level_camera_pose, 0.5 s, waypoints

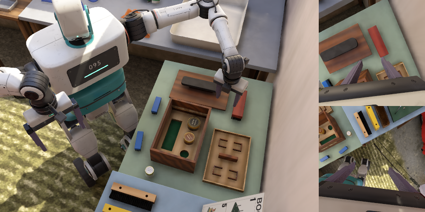R -330 853 491, 0 100 0, -80 0 -60, 128. L 281 1067 792, 8 99 12, 83 0 -56, 72. Base. Camera 1190, -1 81 58, 100 2 0
R418713373500600500420500440128 L570767448508599512583500444072 B500500500

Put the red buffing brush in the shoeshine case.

L590779458505599514595500468072
